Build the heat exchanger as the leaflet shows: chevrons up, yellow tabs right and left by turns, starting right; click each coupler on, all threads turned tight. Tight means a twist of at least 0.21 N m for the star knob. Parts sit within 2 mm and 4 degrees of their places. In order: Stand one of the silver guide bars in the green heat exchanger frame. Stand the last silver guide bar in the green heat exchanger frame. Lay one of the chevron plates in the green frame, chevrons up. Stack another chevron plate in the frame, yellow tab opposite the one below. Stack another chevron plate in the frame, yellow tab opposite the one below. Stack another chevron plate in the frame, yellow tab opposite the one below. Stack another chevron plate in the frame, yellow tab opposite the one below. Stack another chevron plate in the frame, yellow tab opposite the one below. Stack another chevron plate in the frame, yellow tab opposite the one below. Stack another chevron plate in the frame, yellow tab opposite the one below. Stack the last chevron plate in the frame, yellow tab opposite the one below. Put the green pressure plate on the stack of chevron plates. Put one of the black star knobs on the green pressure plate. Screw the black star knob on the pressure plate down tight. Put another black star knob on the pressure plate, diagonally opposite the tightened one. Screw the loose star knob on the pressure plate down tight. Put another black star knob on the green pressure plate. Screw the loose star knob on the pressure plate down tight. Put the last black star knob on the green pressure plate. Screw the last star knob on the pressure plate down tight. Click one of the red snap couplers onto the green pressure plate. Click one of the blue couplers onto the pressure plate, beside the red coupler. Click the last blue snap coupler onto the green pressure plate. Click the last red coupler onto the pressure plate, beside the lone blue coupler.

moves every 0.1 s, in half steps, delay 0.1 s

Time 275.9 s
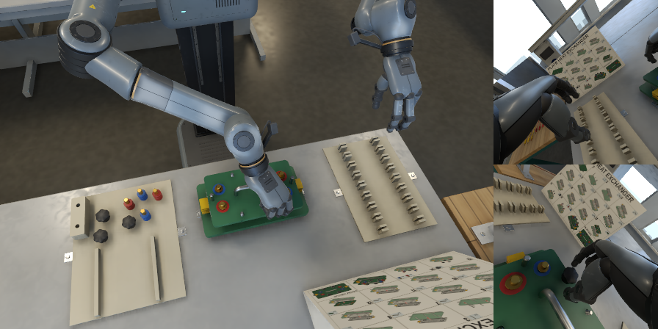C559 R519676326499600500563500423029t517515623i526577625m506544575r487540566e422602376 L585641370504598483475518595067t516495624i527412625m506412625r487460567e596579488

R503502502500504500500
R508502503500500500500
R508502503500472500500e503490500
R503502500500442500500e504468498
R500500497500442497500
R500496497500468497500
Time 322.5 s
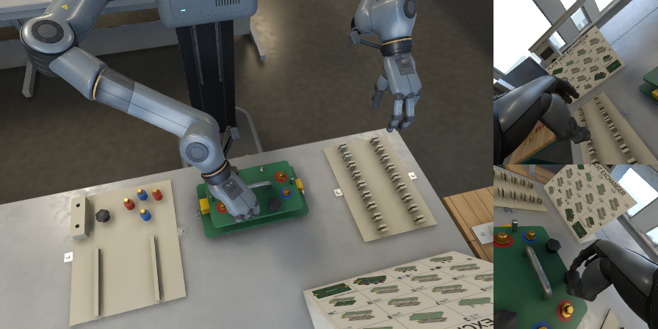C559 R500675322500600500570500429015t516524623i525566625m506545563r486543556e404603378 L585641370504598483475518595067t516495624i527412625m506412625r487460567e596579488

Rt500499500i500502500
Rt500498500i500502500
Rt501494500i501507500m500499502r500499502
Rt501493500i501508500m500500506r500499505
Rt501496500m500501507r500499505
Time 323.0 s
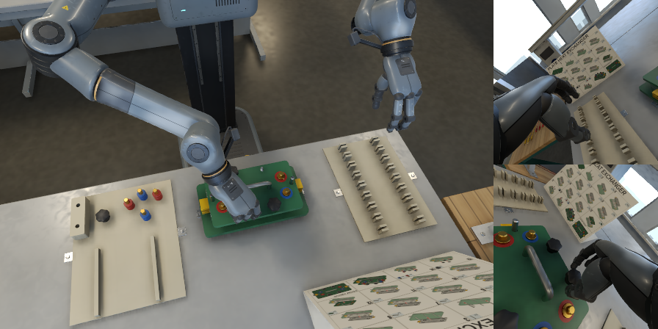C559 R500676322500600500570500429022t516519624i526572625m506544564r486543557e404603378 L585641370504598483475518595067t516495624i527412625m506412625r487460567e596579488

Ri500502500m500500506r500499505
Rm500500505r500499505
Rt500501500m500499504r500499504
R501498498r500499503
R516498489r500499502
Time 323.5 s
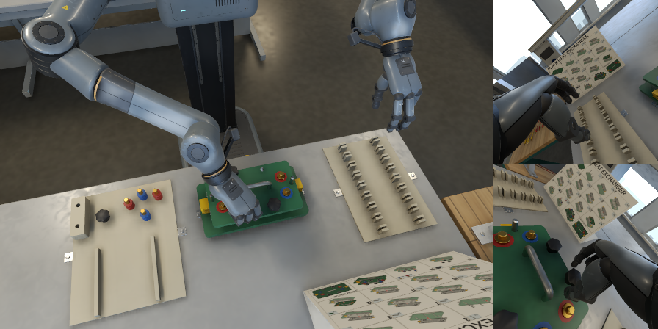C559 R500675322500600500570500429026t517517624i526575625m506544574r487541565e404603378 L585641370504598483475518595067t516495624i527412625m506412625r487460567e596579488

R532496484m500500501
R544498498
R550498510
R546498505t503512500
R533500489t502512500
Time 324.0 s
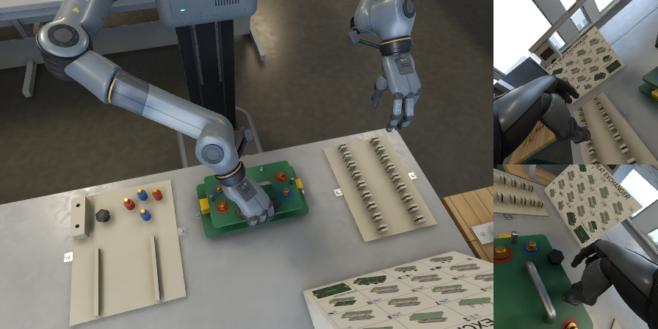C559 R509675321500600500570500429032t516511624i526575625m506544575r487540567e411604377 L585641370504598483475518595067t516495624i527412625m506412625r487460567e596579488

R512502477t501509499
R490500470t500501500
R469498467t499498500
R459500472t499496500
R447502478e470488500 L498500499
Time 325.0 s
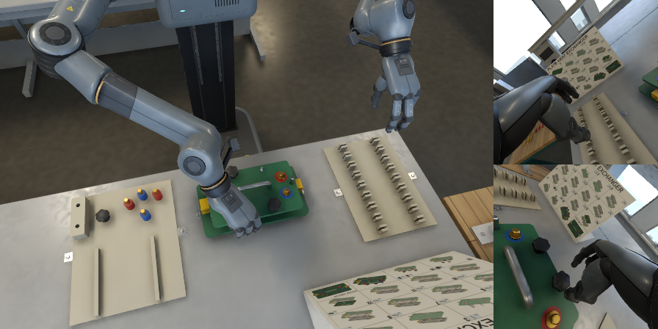C559 R500675315501600500570500428030t515513624i526575625m506544575r487540567e408603377 L584641369504598483476518595067t516495624i527412625m506412625r487460567e596579488

R546502532t502505500
R552500524t505509500 L502502501
R548500506t506514500
R536500489t504514500 L506502499
R512500477
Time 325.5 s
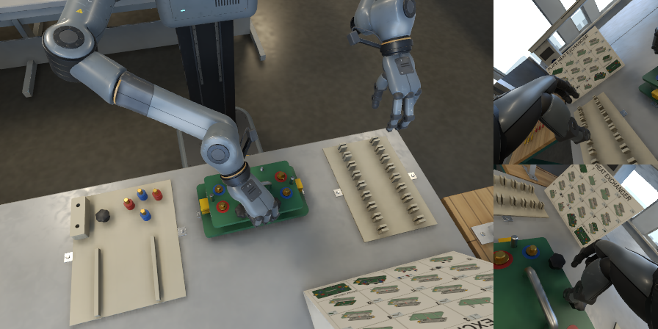C559 R511675321500600500570500429027t517516623i526575625m506544575r487540567e414605377 L585641370504598483475518595067t516495624i527412625m506412625r487460567e596579488

R487500470t500501500 L497498498
R467500468t499497500
R457500471e479490502
R448502476t496493500e473488500 L498500499
R446504489t494488501 L496500499
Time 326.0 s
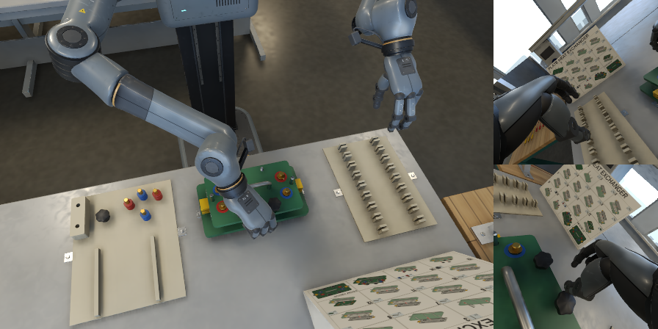C559 R507675313501600500570499429016t521527622i526575625m506544575r487540567e415605376 L586641370504598483475518595067t516495624i527412625m506412625r487460567e596579489

R457506511t494485501
R481504526500500500500t497485501 L494496501
R511500536t499490500
R534500535t501500500 L505500504
R546502532t502504500 L506502502
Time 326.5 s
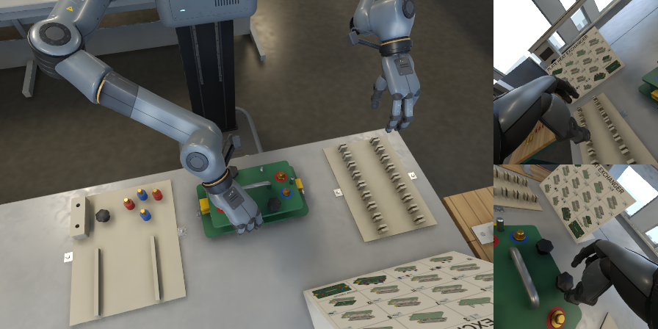C559 R501675317500600500570499428033t513510623i526575625m506544575r487540567e408604377 L584641369504598483476518595067t516495624i527412625m506412625r487460567e596579488

R552500524t505509501 L503502502
R548500509t507514501
R533500489t505514500
R511500476t502509500
R488500469t499501500 L497498498
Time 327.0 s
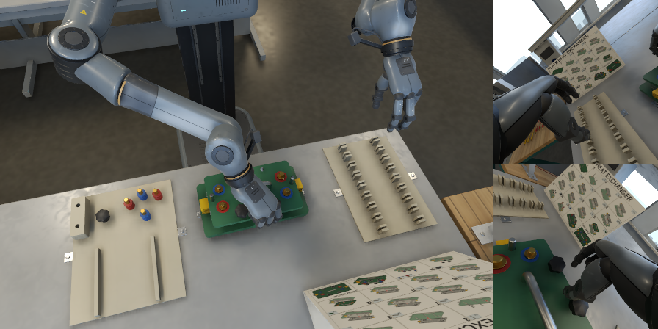C559 R512676320500600500570500429024t519519624i526575625m506544575r487540567e415606377 L585642370504598483475518595067t516495624i527412625m506412625r487460567e596578488

R468498466t498497500e494490498
R457500471
R448502476t496493500
R446504492t494489501 L496498499
R457506511t495485501
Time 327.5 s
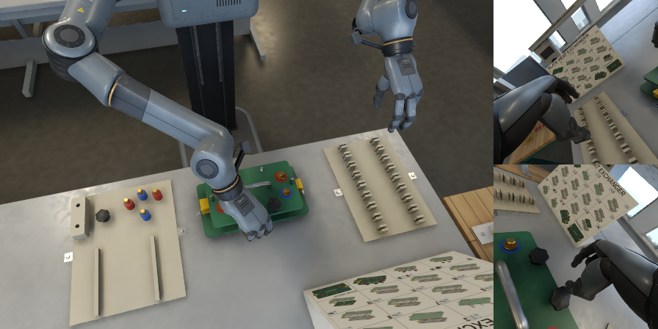C559 R505675312500600500570499428016t518527622i526575625m506544575r487540567e414604376 L586642370504598483475517595067t516495624i527412625m506412625r487460567e596579489

R481504526t497485501
R511500536t500490500
R534500535t502500500 L506502502
R545502531t502505500
R550500523t505510500 L503500502
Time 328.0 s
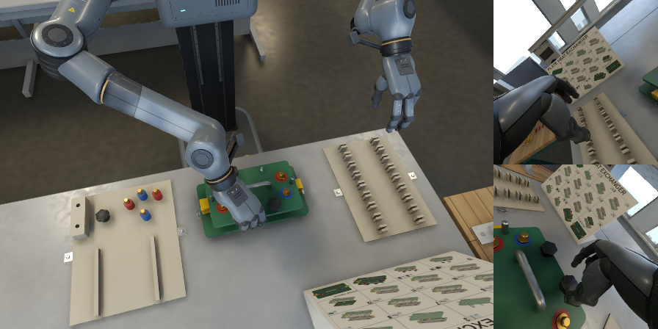C559 R503676319500600500570500428037t512506623i526575625m506544575r487540567e408605377 L585641369504598483476518595067t516495624i527412625m506412625r487460567e596579488

R548500509t506514500e542500494
R536500489500500500500t504514500
R512500477
R488500469t499500500 L497500498
R468498466t498497500
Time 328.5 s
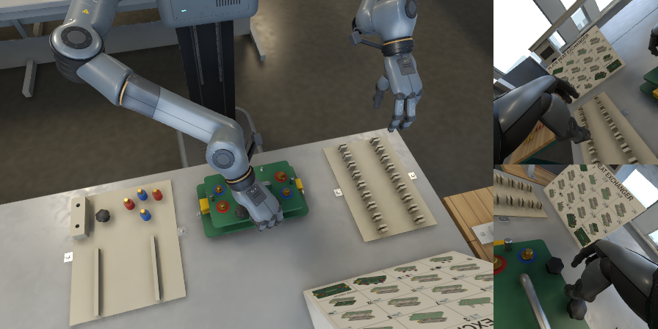C559 R512676318500600500570500429022t519521623i526575625m506544575r487540567e417605376 L586642370504598483475518595067t516495624i527412625m506412625r487460567e596578489

R457500471
R447502478t496493500
R444504491t495489501 L496498499
R457506511t495485501
R483504527t498485501
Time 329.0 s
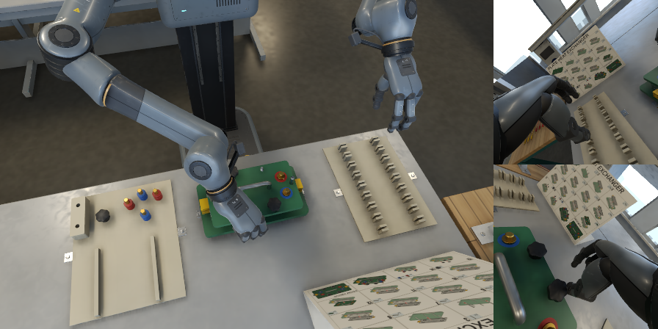C559 R502675312500600500570500428021t516522623i526575625m506544575r487540567e411604377 L585642370504598483475517595067t516495624i527412625m506412625r487460567e596579488

R512500534t499490501
R534500535t501500500 L506502502
R545502531t502505500e522500497
R550500523t506510500 L503500502
R548500509t506514500
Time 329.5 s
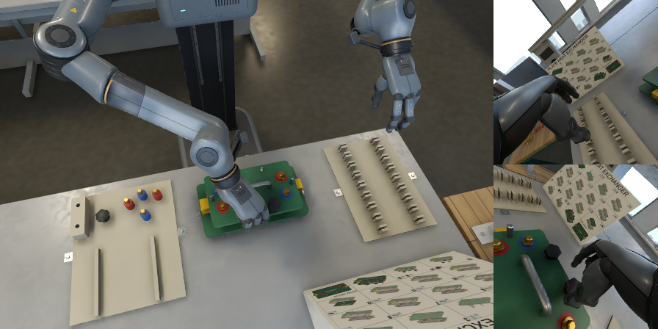C559 R506676320500600500570500428038t513505623i526575625m506544575r487540567e410605377 L584641370504598483476518595067t516495624i527412625m506412625r487460567e596579488

R536500489t504514500
R512500477
R488498469t499500500 L497500498
R467498468t499497500
R457500471
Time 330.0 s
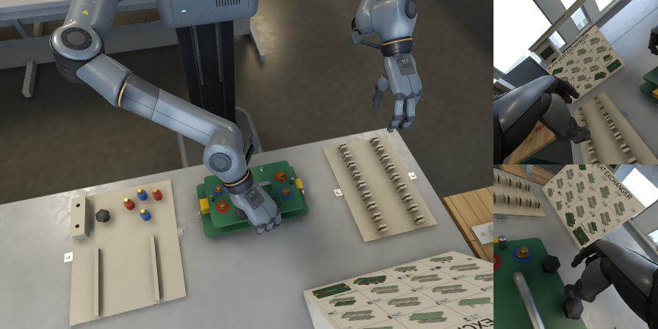C559 R511676316500600500570500429022t520521623i526575625m506544575r487540567e417606376 L585642370504598483475518595067t516495624i527412625m506412625r487460567e596579488

R448502476t496493500
R445504487t494489501 L496498499
R461506499t494485502
Rt497485501
Rt499494500
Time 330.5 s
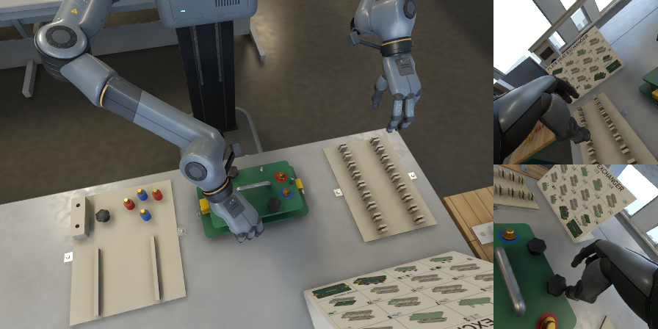C559 R500676312500600500570500428027t515516624i526575625m506544575r487540567e410605377 L584641369504598483475518595067t516495624i527412625m506412625r487460567e596579488

R506500502t501502500 L506502502
Rt502504500
Rt502504500
R500498500
R500500500t501503500
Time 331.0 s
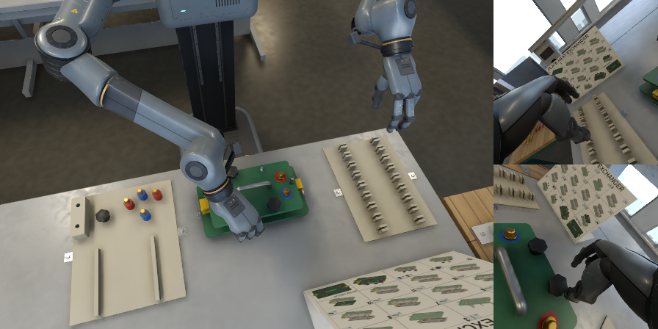C559 R501676312500600500570500429028t516515624i526575625m506544575r487540567e410605377 L585641370504598483475518595067t516495624i527412625m506412625r487460567e596579488

R500500507e498492499
R495500516t501503500
R504500528t502502500
R518500536
R537498537
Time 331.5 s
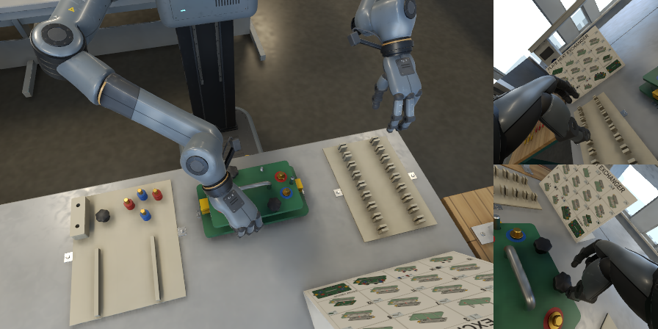C559 R501676316500600500570500428025t513518623i526575625m506544575r487540567e408604377 L585641369504598483475518595067t516495624i527412625m506412625r487460567e596579488

R555498536t508501500
R562498524t511507500
R555498503t511515500 L508502503
R526502482t505512500
R496502472t499502500 L495500496
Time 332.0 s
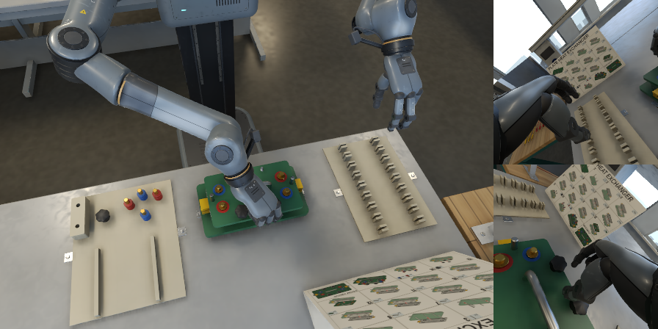C559 R513676321500600500570500429025t521518623i526575625m506544575r487540567e415606377 L586642370504598483475518595067t516495624i527412625m506412625r487460567e596578489

R473498465t496498500
R458498466 L494498498
R450500473t495496500e472492501
R446502482t493491501e467488501
R452506501t493486502 L496498499
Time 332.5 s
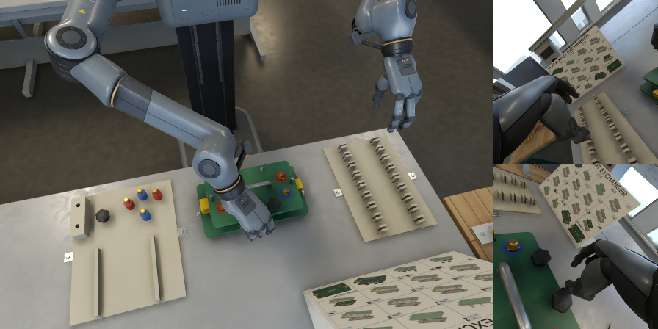C559 R506675313500600500570500429015t520528622i526575625m506544575r487540567e414605376 L586642370504598483475518595067t516495624i527412625m506412625r487460567e596579488

R468506519t496484501
R497502530t499488500 L499496502
R524500535t501499500 L505500504
R542500534t502504500
R551500528t504506500 L503500502
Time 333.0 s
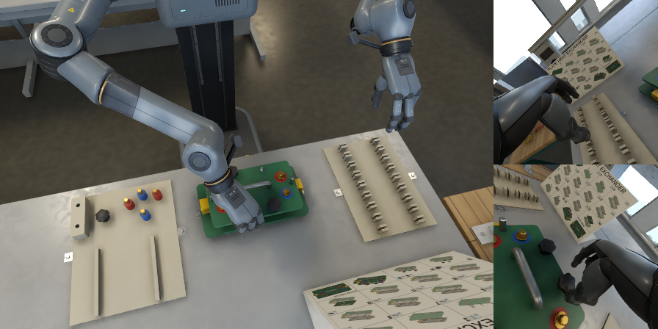C559 R502676318500600500570500428034t512509623i526575625m506544575r487540567e408605378 L585641369504598483476518595067t516495624i527412625m506412625r487460567e596579488

R552500517t506511500 L503500502
R546500499t506515500
R523500482t503512500
R499500472t500503500
R475498466t499498500e498490499 L494498498
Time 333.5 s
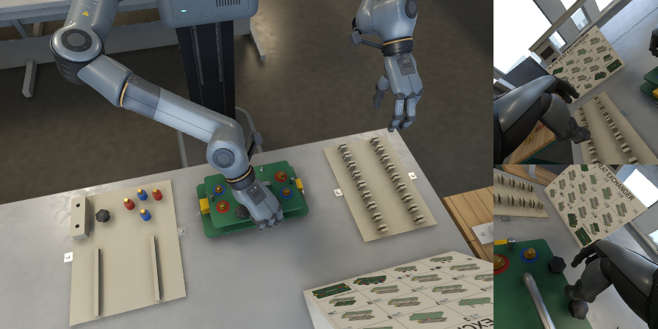C559 R512677319500600500570500429023t519520623i526575625m506544575r487540567e416607377 L586642370504598483475518595067t516495624i527412625m506412625r487460567e596578489

R462498467
R451500471t497495500
R444502481t494492501 L498500499
R447506498t492487501 L494498498
R459510515t491482502
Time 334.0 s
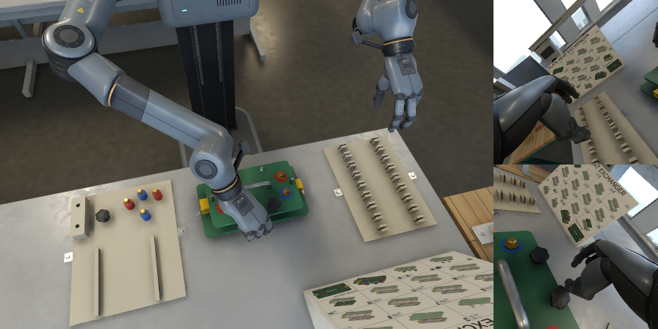C559 R505675313501600500570499429012t522531622i526575625m506544575r487540567e413605376 L586642370504598483475518595067t516495624i527412625m506412625r487460567e596579489

R481512528t491477502
R510508540t496481501i500498500 L497498500
R516500539t500488500i500502500 L503500502
R496496532t503501500 L506500505
R484498521500482500500t504506500e479478502 L505500504
